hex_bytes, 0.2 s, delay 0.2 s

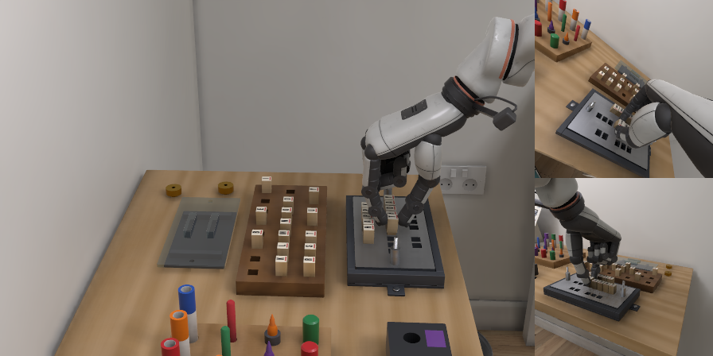R 181 585 1053, -4 100 2, -99 -4 10, 1, tips 21 51 176, 22 83 178, 10 64 89, -14 60 79, -31 60 72. Base. Camera 642, -1 44 90, 100 2 0

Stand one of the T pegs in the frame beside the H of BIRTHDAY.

802801809800800800FFC800800800800800800800800800800800800800800800800800800
